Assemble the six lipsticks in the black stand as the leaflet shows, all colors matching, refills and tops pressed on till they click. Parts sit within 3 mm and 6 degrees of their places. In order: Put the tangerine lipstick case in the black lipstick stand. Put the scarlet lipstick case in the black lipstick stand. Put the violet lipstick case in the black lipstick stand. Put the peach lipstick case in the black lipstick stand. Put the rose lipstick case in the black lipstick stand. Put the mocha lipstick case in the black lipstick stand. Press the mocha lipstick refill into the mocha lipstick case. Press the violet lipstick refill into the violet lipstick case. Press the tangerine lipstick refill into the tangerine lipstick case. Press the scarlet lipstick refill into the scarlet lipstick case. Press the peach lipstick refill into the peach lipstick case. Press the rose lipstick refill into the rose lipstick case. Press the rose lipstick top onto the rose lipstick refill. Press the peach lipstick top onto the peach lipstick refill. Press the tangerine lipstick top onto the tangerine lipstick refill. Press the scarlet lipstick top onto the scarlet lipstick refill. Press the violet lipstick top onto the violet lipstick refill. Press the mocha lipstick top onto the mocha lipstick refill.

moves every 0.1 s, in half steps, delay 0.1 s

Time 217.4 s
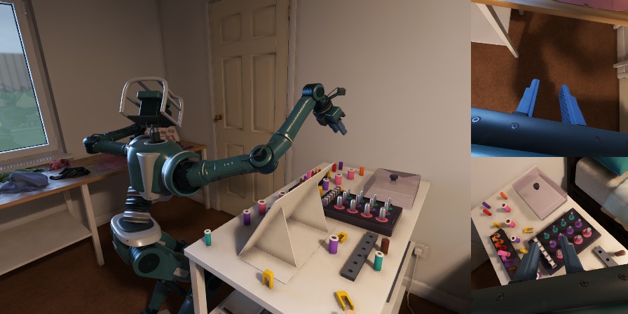C517 R601551502562574527537502407033e519564468 L326613676466586537574500568032e301578597

R494452401507496502500
R489460401508498501500
R482470399509500498500
R473486398509502495500
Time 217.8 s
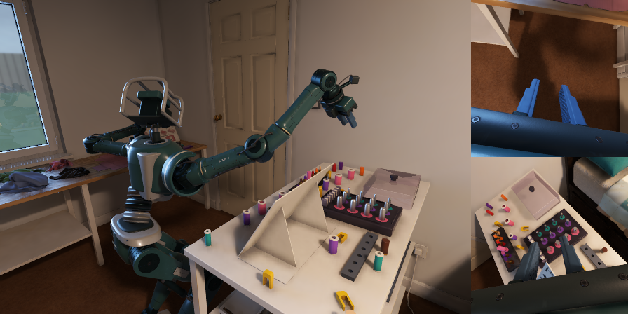C517 R600542485559574532540508409033e515554466 L326614676466586537574500568032e301578597

R467500396512504493500
R460516401512506490500
R457528406511508488500
R454538411508510488500
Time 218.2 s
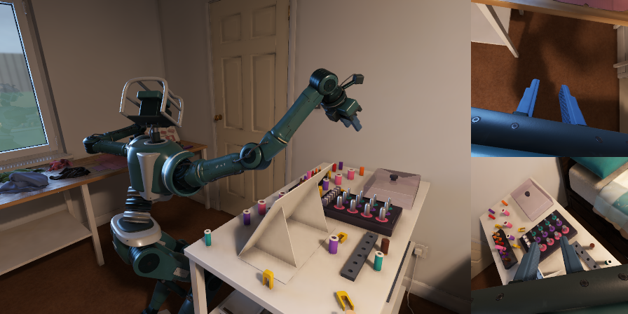C517 R592541461564568537538514409033e511561452 L326613676466586537574500568032e301578597

R453546414507510489500
R453554417507512489500
R457558419506512492500
R457562419503512495500
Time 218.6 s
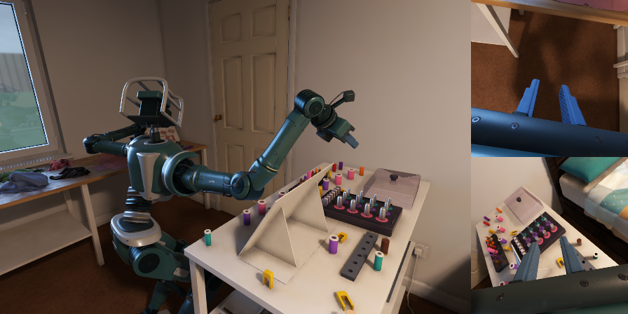C517 R582550442572560535532516407033e501578434 L326613676466586537574500568032e301578597

R460566419501514494500e427558449
R464570421499514496500e430558459
R468572420499514498500
R473574419497514503500
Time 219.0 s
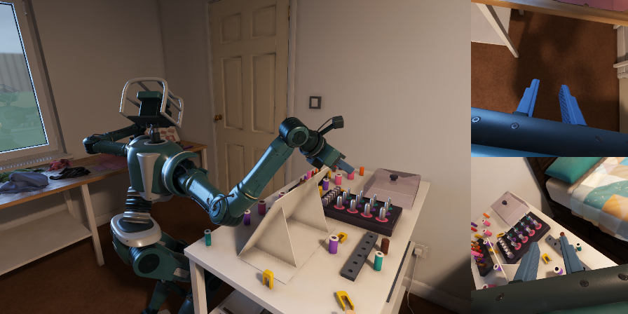C517 R573564426578556528523515404033e486591423 L326613676466586537574500568032e301579597

R474578418494516505500
R478578420492516506500e456532487
R480578418492516509500e467530494
R483580419493514511500e472520494
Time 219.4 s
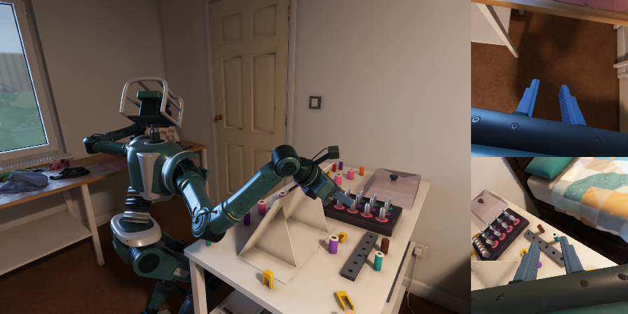C517 R568580409579559517512512401033e474599418 L326614676466586537574500568032e301579597

R485582419493516513500
R488586419491516515500
R491586422491516515500
R491588425493516516500e493502498
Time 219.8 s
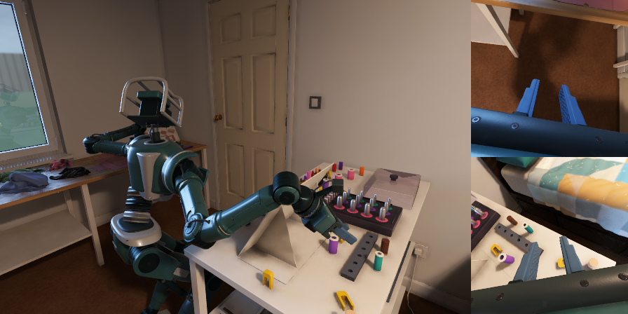C517 R564597392574567505500507400033e468602417 L326614676466586537574500568032e301578597

R493590428494516518500e504504502
R495590437493514516500e507504502
R497588448494512515500e505504503
R497576464498508510500e503506503
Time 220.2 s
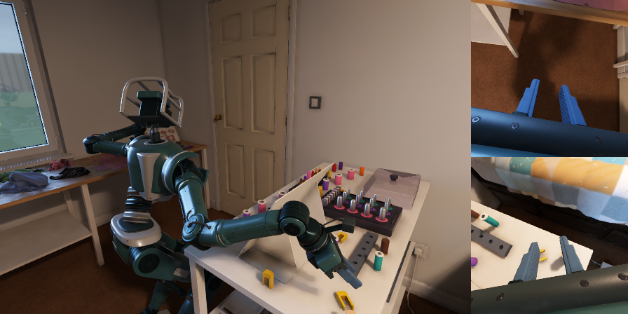C517 R563616377566575494489502401033e468603417 L326613676466586537574500568032e301579597

R499558483498504504500e500514503
R498536494498502501500
R499516498
hold
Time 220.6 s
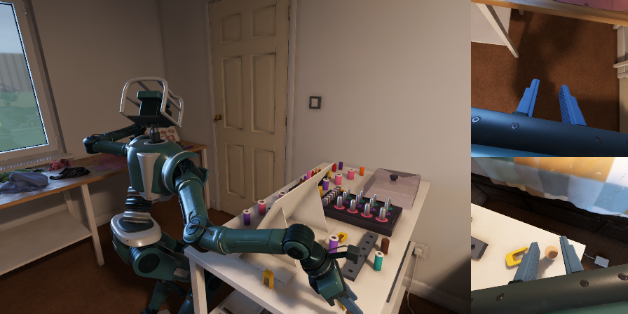C517 R562629372562578490485500401033e468605418 L326614676466586537574500568032e301579597

hold
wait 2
R500510503
R499522506
R498528504
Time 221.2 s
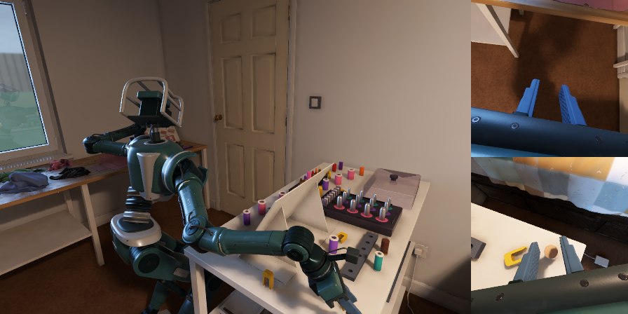C517 R562631372562578490485499401033e468605418 L326614676466586537574500568032e301579597

R498528501
R499528498
R499524498
R500516500
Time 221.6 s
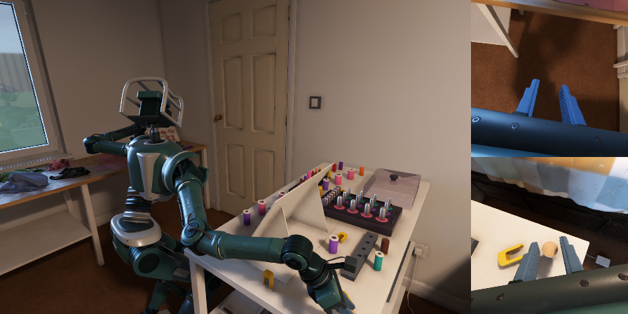C517 R562637373562578490485500401033e467607418 L326613676466586537574500568032e301579597

R500510500
hold
hold
R500500500
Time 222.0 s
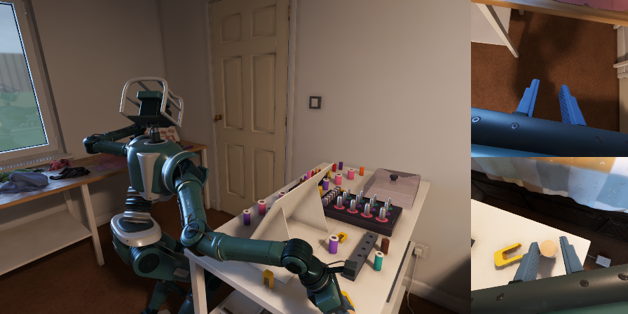C517 R562639373562578490485500401033e466608418 L326613676466586537574500568032e301579597

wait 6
R501500502500500500480
hold
R500500500
hold
R500488503 L513502503500502500500
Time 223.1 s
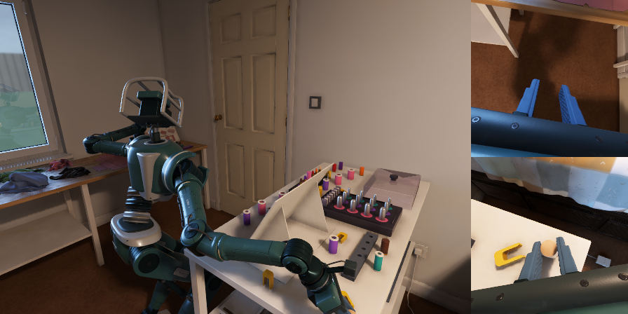C517 R562639373562578490485500401023e466608418 L326613676466586537574500568032e301579597

R501464504e504492499 L538502508500506500500
R505434509500498497500e509486498 L567504515501510502500
R510410515502498496500e512476498 L590504522501514502500
R515396521502496493500e517468496 L607506526501518502500
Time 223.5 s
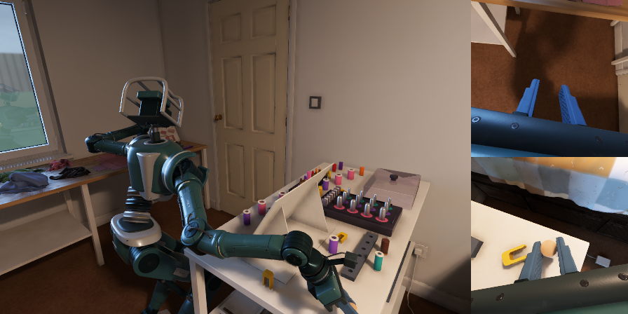C517 R562632374563578491485500401023e467607418 L333614678467586539576500565032e302578602

R519392526504494492500e520464499 L612506527503522500500
R520394530502494490500e524468501 L614506526503524500500
R521394535502494490500e529470504 L614504526503526500500
R520394540504492489500 L614506529503528500500
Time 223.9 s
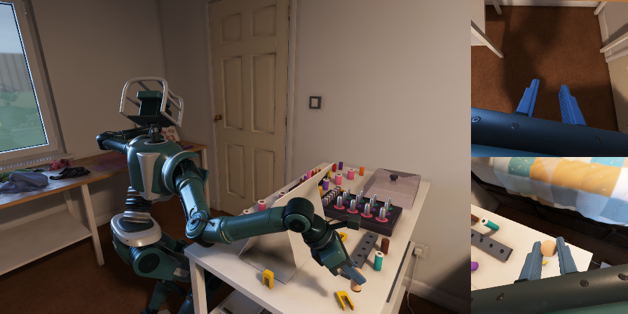C517 R566609379567574494489503401023e471600417 L356615684473585545585500553032e309579619

R522396546504490486500 L614506529504530502500
R526402554505490483500 L612504527504532502500
R527406561505488483500 L615504527503534500500
R526410569506486482500e534484513 L615504527503534500500
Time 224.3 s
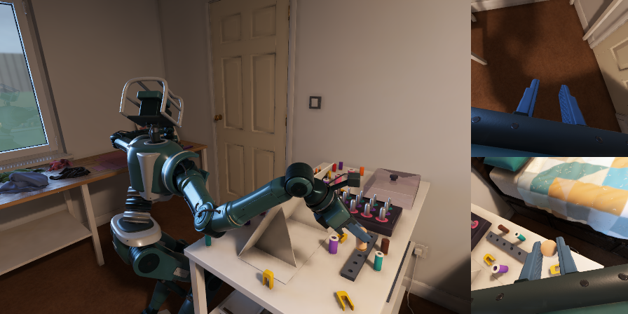C517 R570587388574567501496506400023e477594419 L380616690482584551594500533032e322582635

R522416578505484481500e529492513 L617506526506534501500
R520420584504484479500e522496511 L617504526506534501500
R516424590505482481500 L614504526506534501500
R511426592505482481500 L614504526504534499500
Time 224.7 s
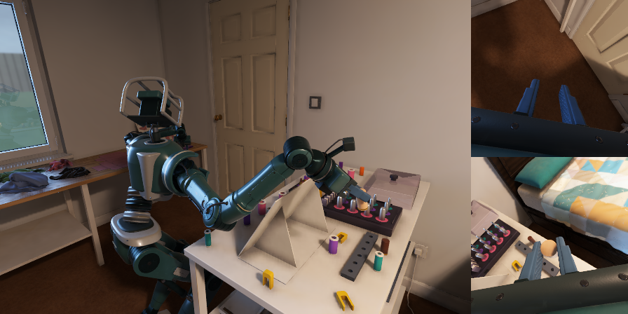C517 R576569404582556511507509401023e483591421 L405618696495583556600500509032e337586646

R506426593505482481500 L615504525504534499500
R501428592503482482500 L615504525504534499500e577508528
R496430596505480483500 L615504525504534499500
R492434597503480485500 L614504526506532498500
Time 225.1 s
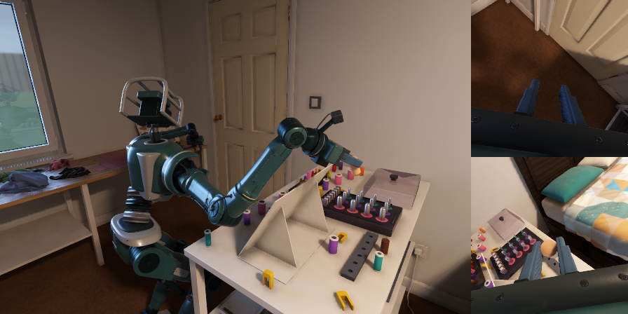C517 R577554423587544523521510403023e487589423 L429619701509581557599500485032e353590653

R487434598501480486500 L615504525506532498500
R483438599500480487500 L615504525504530499500
R480442599500480487500 L613504524504528499500
R477446601498478488500 L613504524503526497500
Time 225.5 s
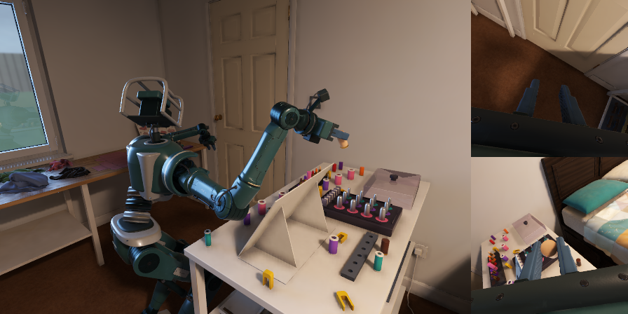C517 R575540444586535536536508407023e492586426 L453620707522580556593500463032e371592657

R473450602498478488500 L613502524503524497500
R470454602498478491500 L611500525503522497500
R467458605496480493500 L604502523504520499500
R464464604495480494500 L587500522504514499500
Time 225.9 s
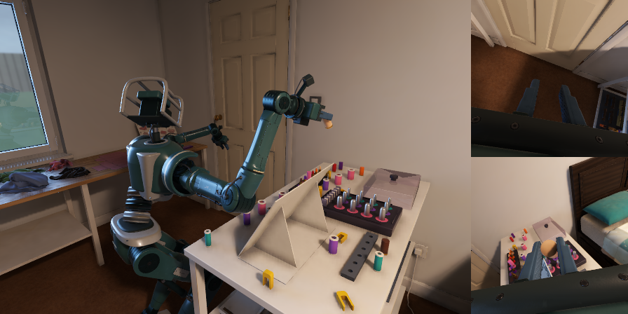C517 R570529466582529549550503413023e497582430 L477621711533579552585500447032e392592655

R461470607495478494500 L567500515503510497500
R458474607493478495500e521474526 L540498511
R456480608492478496500 L516498507502502499500
R452484606493478498500 L503498503
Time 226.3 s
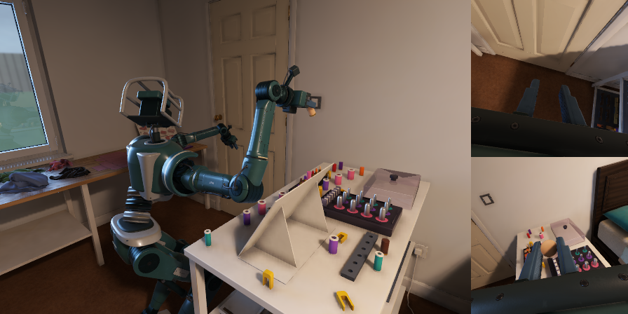C517 R563523485576528558561498421023e503577436 L491622714537578550580500440032e407590650

R452494606490478500500
R452498606490478500500
R449504606488478502500
R448512601490478503500
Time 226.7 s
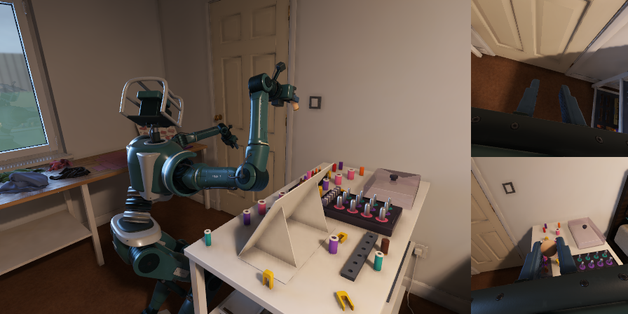C517 R552520511566532569574492433023e508571443 L492622715538578550580500440032e408590650

R446518601488480504500
R446524598487480506500
R443528598485480507500e518472547
R443534595485480507500e516474549
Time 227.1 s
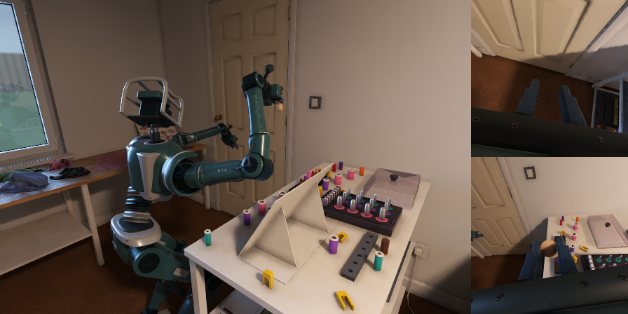C517 R541524532554540574583489446023e513566453 L492622715538578550580500440032e408590650

R441540592485480507500e516480549
R441548589484480508500e516482551
R440552585482480510500
R441558579483482511500
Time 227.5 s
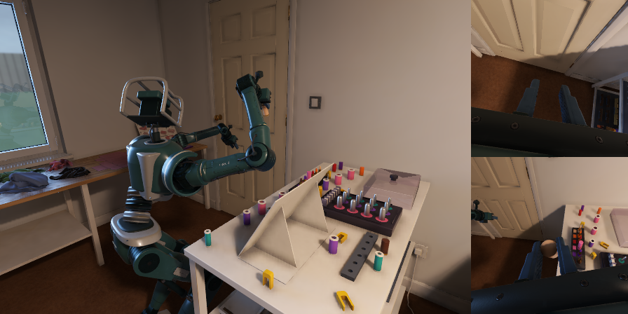C517 R529532552541551576591489459023e516561463 L492622715538578550580500440032e408590650

R442568571483484511500
R445578563483484511500
R449586555485486510500
R454594548486488509500
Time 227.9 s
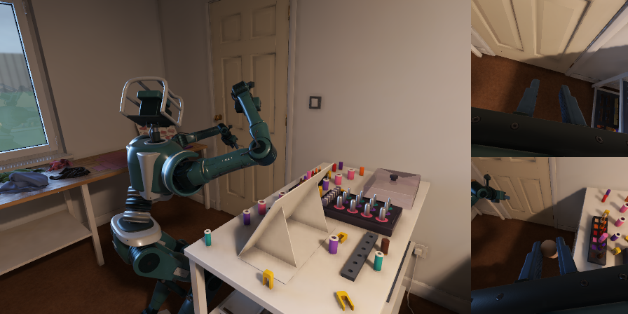C517 R519544566529562573595491471023e519560474 L492622715538578550580500440032e408590650

R456598541486488509500e511522520
R461600534489490509500
R464602529491492508500
R469606525491492508500
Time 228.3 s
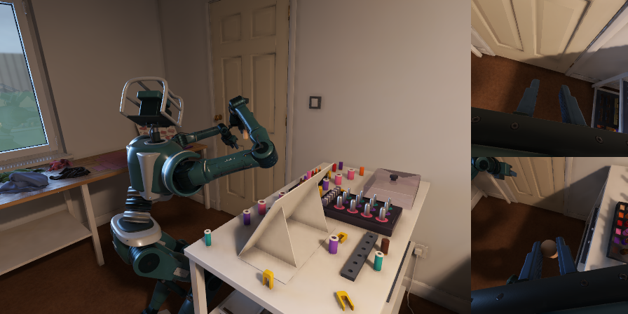C517 R508566576517571568598495481023e522565479 L492622715538578550580500440032e408590650

R474608521492492506500
R475606517494494505500
R480596514495496504500
R485582510495498504500e504526505
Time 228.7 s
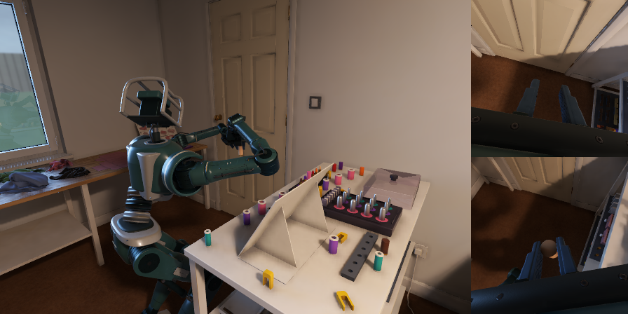C517 R502589581510576565599499486023e524573482 L492622715538578550580500440032e408590650

R489566506496498501500
R494544502498498501500
R496520501
R500504500
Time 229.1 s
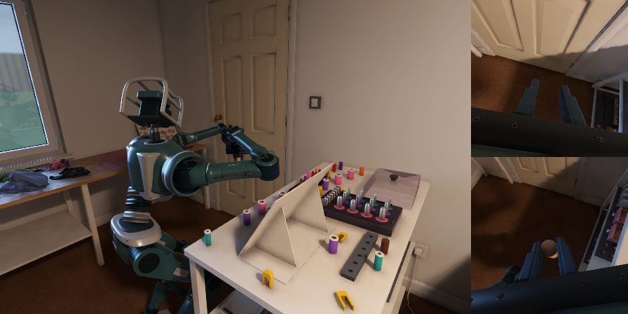C517 R499603583508578563599500488023e525578482 L492622715538578550580500440032e408590650

hold
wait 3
B502502496
B507505489
B512510480
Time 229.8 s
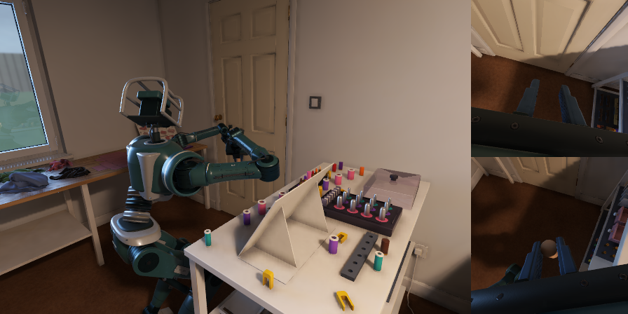C517 R499604583508577563599500488023e525579482 L493622715538578550580500440032e408590650

B517514472
B522518465
B527520458
B531523451
